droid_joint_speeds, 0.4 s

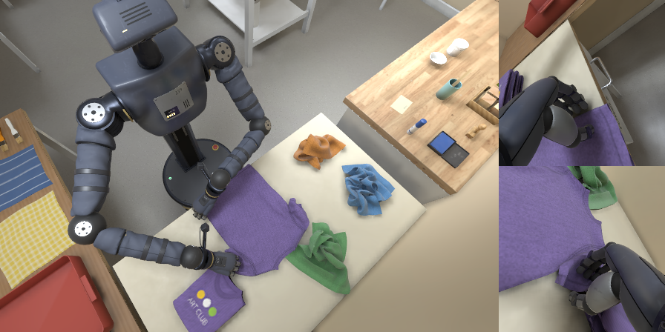R joints 75 41 -99 79 85 -32 -4, 624 -179 821, 0 0 -100, 75 66 0, 32, tips 15 23 124, 21 71 126, 4 71 126, -12 71 122, -28 73 109. L joints 41 9 -67 97 52 -68 -15, 392 -132 821, 0 0 -100, -7 100 0, 28, tips 15 -25 124, 21 -68 125, 4 -69 125, -13 -69 121, -27 -71 109. Torso joints 699. Base. Camera 684 -140 1839, -29 26 -92, 63 78 2

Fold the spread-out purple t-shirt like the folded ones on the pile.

[-0.01, -0.01, 0.00, -0.01, 0.00, 0.01, 0.00, 0.66, 0.000, 0.000, 0.000, 0.000, 0.000, 0.000, 0.000, 0.000, 0.000, 0.000, 0.000, 0.000, 0.000, 0.000, 0.000, -0.01, 0.00, -0.01, -0.01, 0.00, 0.01, -0.01, 0.71, 0.000, 0.000, 0.000, 0.000, 0.000, 0.000, 0.000, 0.000, 0.000, 0.000, 0.000, 0.000, 0.000, 0.000, 0.000, 0.000, 0.000, 0.000, 0.000]
